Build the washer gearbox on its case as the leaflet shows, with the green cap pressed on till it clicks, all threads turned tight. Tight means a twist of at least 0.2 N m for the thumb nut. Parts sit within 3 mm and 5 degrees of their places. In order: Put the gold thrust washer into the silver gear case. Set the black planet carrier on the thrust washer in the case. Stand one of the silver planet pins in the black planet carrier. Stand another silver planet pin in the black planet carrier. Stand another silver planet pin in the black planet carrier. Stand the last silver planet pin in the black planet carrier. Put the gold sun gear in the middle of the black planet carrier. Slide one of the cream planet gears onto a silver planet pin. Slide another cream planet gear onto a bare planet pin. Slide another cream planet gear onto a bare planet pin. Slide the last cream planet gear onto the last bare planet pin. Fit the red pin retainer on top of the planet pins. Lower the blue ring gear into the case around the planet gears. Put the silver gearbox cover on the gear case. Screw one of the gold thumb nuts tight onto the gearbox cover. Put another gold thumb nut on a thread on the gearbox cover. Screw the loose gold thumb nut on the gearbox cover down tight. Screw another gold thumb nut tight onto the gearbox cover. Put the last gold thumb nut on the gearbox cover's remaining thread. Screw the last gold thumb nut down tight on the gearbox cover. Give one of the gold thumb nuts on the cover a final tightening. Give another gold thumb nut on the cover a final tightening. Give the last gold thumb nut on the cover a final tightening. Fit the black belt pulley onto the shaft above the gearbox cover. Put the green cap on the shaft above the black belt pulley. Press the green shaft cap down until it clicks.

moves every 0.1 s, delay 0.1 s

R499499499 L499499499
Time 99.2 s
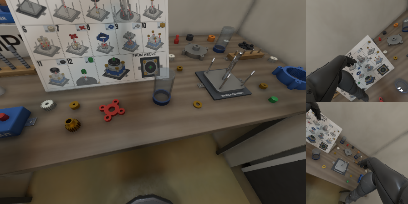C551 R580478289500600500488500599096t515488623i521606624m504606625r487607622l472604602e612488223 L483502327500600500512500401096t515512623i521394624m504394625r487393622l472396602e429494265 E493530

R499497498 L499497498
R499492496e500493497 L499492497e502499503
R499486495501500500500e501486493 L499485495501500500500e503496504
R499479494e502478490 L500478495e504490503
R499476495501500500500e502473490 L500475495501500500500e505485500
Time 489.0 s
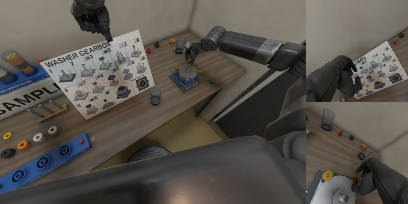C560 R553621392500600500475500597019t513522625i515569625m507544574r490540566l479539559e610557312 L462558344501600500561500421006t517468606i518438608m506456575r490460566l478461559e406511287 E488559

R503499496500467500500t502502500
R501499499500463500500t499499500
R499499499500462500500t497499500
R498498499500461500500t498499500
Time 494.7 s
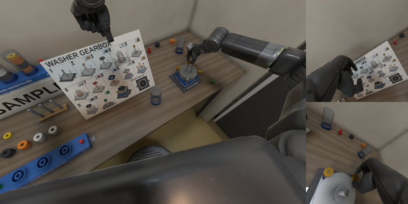C560 R555621391500600500476500597008t514531624i516564626m507545563r489543556l478542551e612560309 L462558343501600500561500421023t518478617i515425621m506456575r490460566l478461559e406511287 E488559

Lt499527503i500477500
Lt498514499
Lt497507499
hold
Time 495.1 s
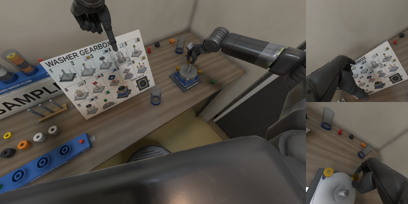C560 R555621391500600500476500597008t514531624i516564626m507545563r489543556l478542551e612560309 L462558343501600500561500421069t517509624i515395624m506456575r490460566l478461559e406511287 E488559

Rt510517495 Lt499501500
Rt505510498i500490497 L497499499500501500500t500495502i500505501
Rt500501500i500499500 L493500500500504501500t500489502i500510501
R500498499t499499500i500501500 L488501501499509502500t500487501i500511500
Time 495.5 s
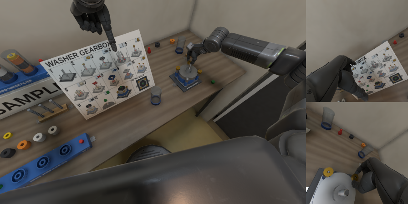C560 R555621391500600500476500597009t514530624i516564626m507545563r489543556l478542551e612560309 L462558344500600500560500420065t515509624i515401626m506456575r490460566l478461559e406511287 E488559

Rt500499500i500501500 L482502503499513502500t500489500i500508499
R500494499t501498500i500501500 L476502505498517503500t500491499i500509499
R499485498t500497500i500502500 L471503507498521504500t500490500i500512500
R500474498501499500500t501494500i500506499m500499504r500499502l500499501 L467504507498525505500t500488500i500513500
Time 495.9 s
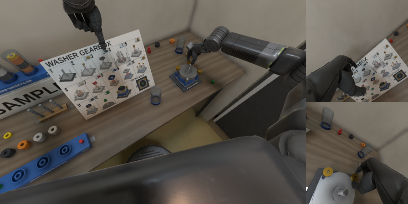C560 R555621391500600500476501597013t514528624i516567626m507545563r489543556l478542551e612560309 L454559345497600498545500411044t515494624i515414625m506456575r490460566l478461559e400513284 E488559

R503466497501497500500t501494500m500498507r500500504l500499503 L465504508499527505500t500489500i500511500e468515479
R509461495500492500500i499503500m500498507r500499504l501497504 L464504507499527506500t500490500i500505500
R517460492500487500500m499500506r501497504l501499505 L464504507500527506500t500500499i500503500
R521463491500484501500m499501505r501497504 L464505507500527506500t501486497i502517496m500500498r500500498l501500499
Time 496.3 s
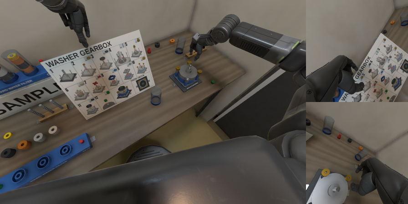C560 R557610391501600500472500596020t514522624i516572625m507543569r490542560l478540554e615556307 L443561348490599498516500401026t515482625i515426625m506456575r490460566l478461559e389519277 E488559

R520470491500485500500r500498503l501500503 L463504508501528506500t500498500i500502500m500500499r500500499l501500500
R514479493500489500500r500500502l500500502 L463504508501528506500t501491499i501507499
R506489496r500500502l500500502 L463504508502528506500t500504501i499493501m500500501r500500501
R501495499 L463505507503527506500i499495501
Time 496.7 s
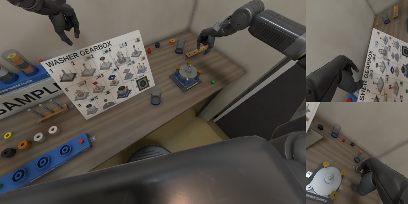C560 R564598388500600500454500589021t514522624i515572626m506543574r490539564l478539559e619553302 L427563352482598504476500403013t516474623i516435624m506456573r490460565l479461559e379527269 E488559

Rr500501501 L463505507503527506500t499504501i499494501e487514484
Rr500501501 L464507506503527505500e488514484
L464512506504528505500
L464522506504528505500
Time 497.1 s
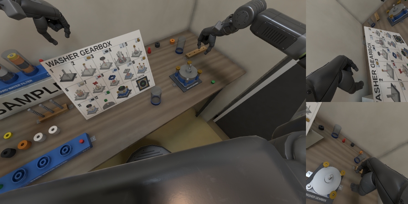C560 R564598388500600500454500589021t514522624i515572626m506544574r490540566l478539560e620553302 L414566355478596515443500418021t515478624i515428625m506456574r490460566l479461559e374533263 E488559

L465533507504526505500
L467541506504524504500
L471544505504522503500
L476542503504518502500
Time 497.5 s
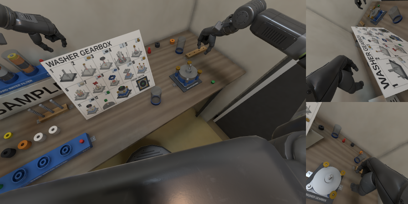C560 R564598388500600500454500589021t514522624i515572626m506544574r490540566l478539560e620553302 L401579359480594527419500441021t515478624i515428625m506456574r490460566l479461559e371542260 E488559

L484537502503512502500e499516500
L491530501502507501500e500511501
L496523500501504501500
L498516499
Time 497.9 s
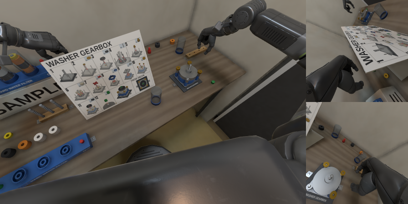C560 R564598388500600500454500589021t514522624i515572626m506544574r490540566l478539560e620553302 L395591360483593532412500453021t515478624i515428625m506456574r490460566l479461559e371549259 E488559

L499508499
hold
L500499499
hold
L500500499
L500506499
